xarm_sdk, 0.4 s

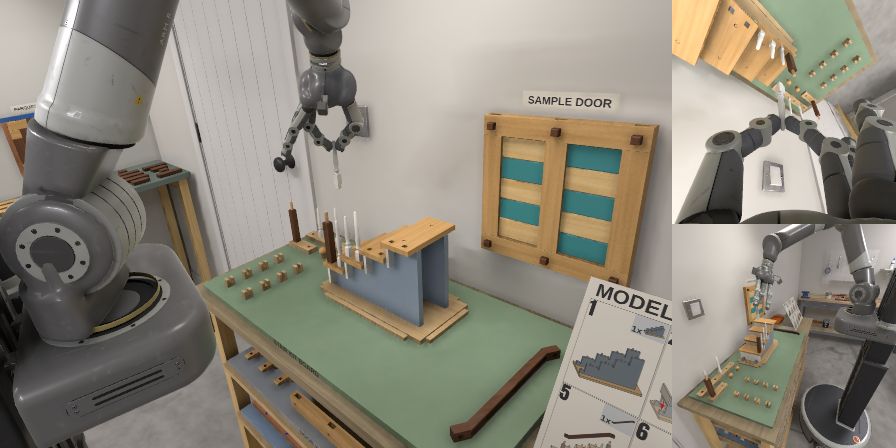R 556 293 412, 16 33 -93, -77 63 9, 2, tips 0 -16 175, 30 98 176, 0 10 178, -30 98 176. Base. Camera 93 -557 647, 43 81 -41, 86 -50 -11
arm.set_servo_cartesian([555.9, 292.7, 412.3, 174.5, 20.7, -131.3])
arm.set_gripper_position(10)
arm.move_thumb(0.0, -15.6, 175.2)
arm.move_index(30.3, 98.1, 175.5)
arm.move_middle(0.0, 9.5, 177.6)
arm.move_ring(-30.3, 97.7, 175.7)
base.move(0.0, 0.0, 0.0)

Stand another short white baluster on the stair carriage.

arm.set_servo_cartesian([542.3, 197.5, 406.4, 174.1, 19.9, -132.3])
arm.set_gripper_position(0)
arm.move_thumb(0.0, -5.0, 170.6)
arm.move_index(30.3, 98.0, 175.6)
arm.move_middle(0.0, -7.3, 169.8)
arm.move_ring(-30.3, 97.6, 175.8)
